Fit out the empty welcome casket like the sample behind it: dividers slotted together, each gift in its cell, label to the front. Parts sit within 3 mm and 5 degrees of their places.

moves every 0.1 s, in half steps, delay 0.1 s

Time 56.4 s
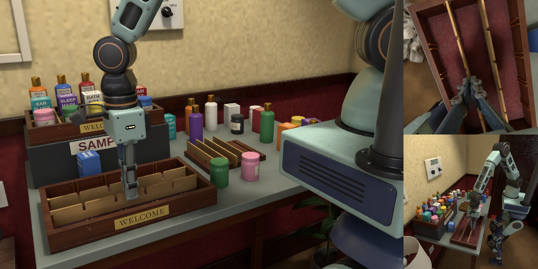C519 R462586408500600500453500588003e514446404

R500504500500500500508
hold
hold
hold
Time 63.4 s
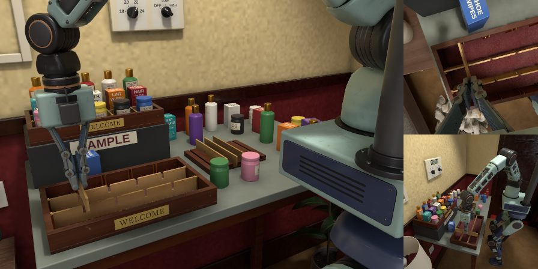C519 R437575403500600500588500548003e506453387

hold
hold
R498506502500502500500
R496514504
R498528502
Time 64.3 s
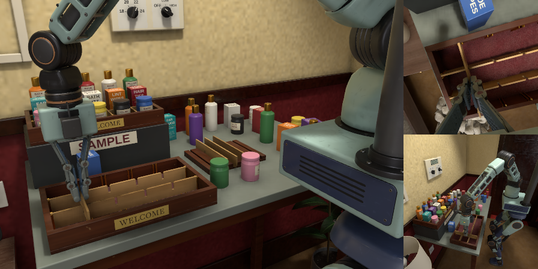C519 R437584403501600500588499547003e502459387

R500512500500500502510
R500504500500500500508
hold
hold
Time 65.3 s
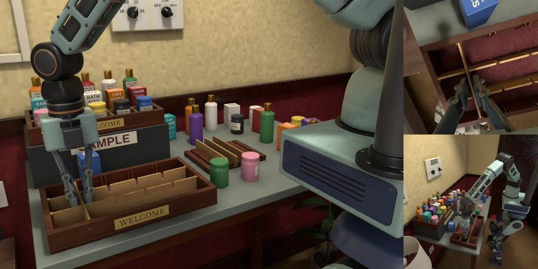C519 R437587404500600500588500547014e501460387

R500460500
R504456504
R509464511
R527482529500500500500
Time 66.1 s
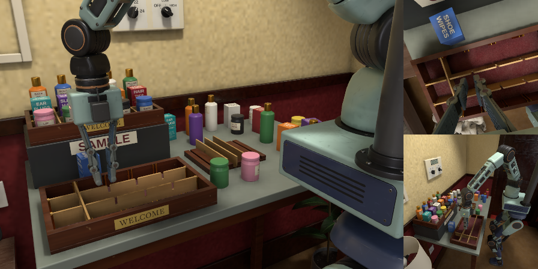C519 R452578418500600500588500547017e511448394

R592500588
R592502588
R590500586
R590500588
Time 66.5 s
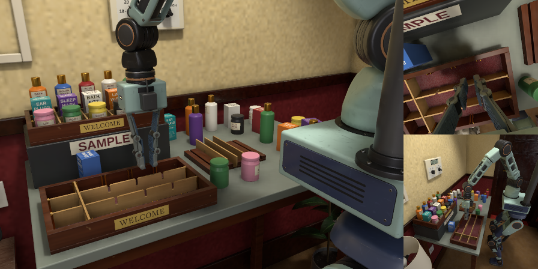C519 R472578438500600500588500547017e520441405

R589500590
R589500590
R589500590
R582500585
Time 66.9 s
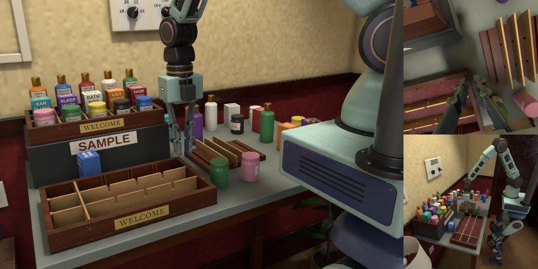C519 R492578457500600500588500547017e528438417

R577500576500498498500
R556500558
R535500536
R514500516
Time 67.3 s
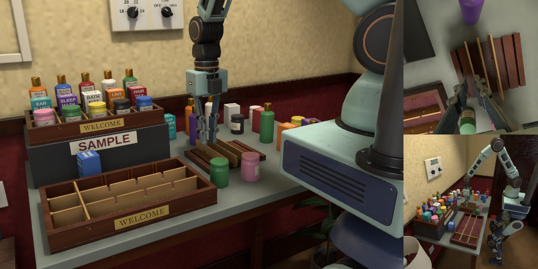C519 R505578470500600500588500548017e534438425

hold
hold
hold
R500518500
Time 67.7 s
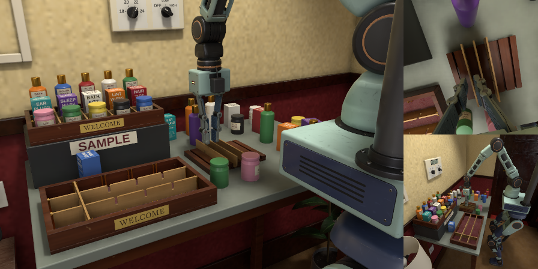C519 R505578471500600500588500548017e534438425

R500536500
R498542498
R498536500
R500522500
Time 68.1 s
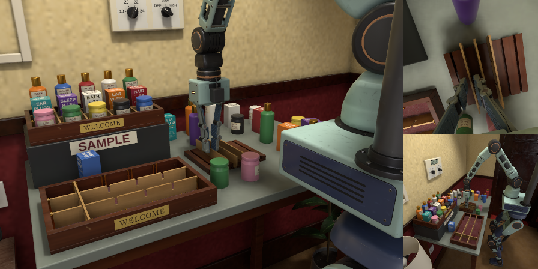C519 R505586471501600500588500548017e530443429

hold
hold
R500498500500502502483
hold
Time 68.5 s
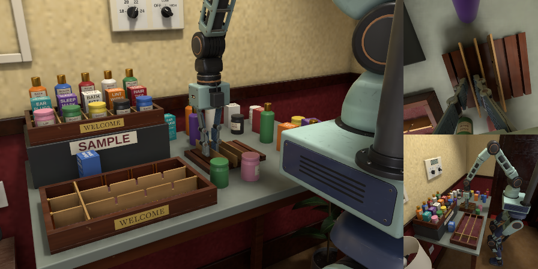C519 R505587471500600500588500548015e530443430

R500500500500500500500
hold
hold
hold
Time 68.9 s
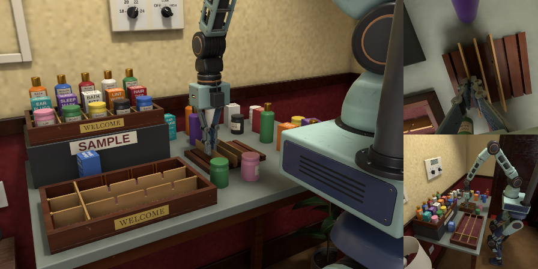C519 R505587471500600500588500548003e530443430

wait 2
R500478500
R500452500
R500424496
R495408487e532456445
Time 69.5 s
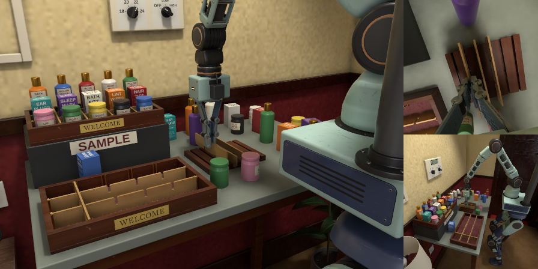C519 R505577470500600500588500548003e534438425

R484426462
R470460435
R455486413
R440496395
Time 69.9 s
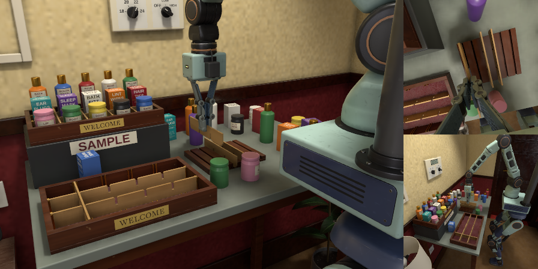C519 R499566457500600500588500548003e538431412

R432500395
R426500400
R419500407
R413500411
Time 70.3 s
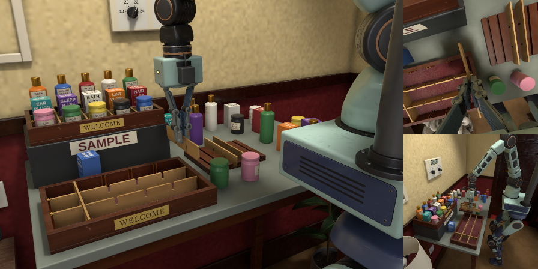C519 R483566435500600500588499548003e532432402

R408500414
R406504420
R405522428
R408538436
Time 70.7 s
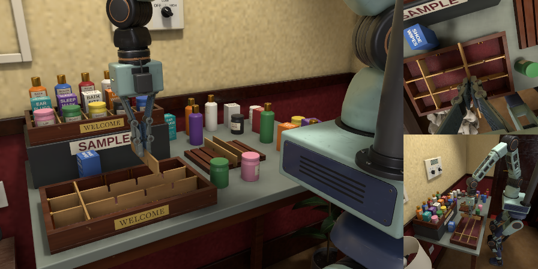C519 R462568418501600500588499548003e522438395

R430542457
R456534475
R481518490
hold
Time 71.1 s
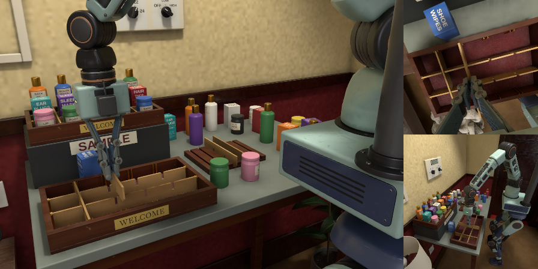C519 R451575411501600500588500548003e513446393

R500500500
hold
R500502502
R500506502
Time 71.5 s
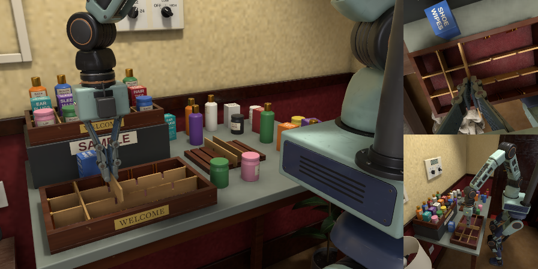C519 R451575411500600500588500548003e513446393

R500512502
R500528500
R500542500
R500544500
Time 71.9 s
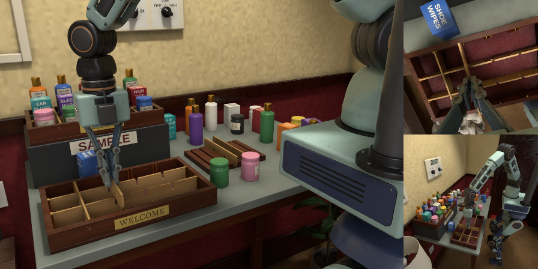C519 R451581411500600500588500548003e510449393

R500538500
R500524500
R500510500500500500510
R500504502500500500508
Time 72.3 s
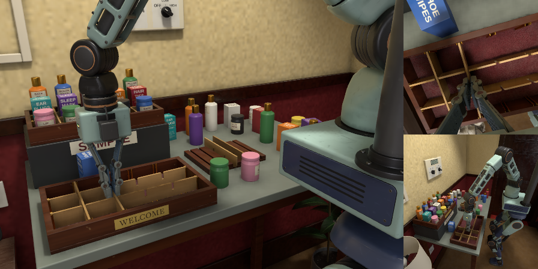C519 R451586411500600500588500548007e508452394

hold
hold
hold
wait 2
R500478500
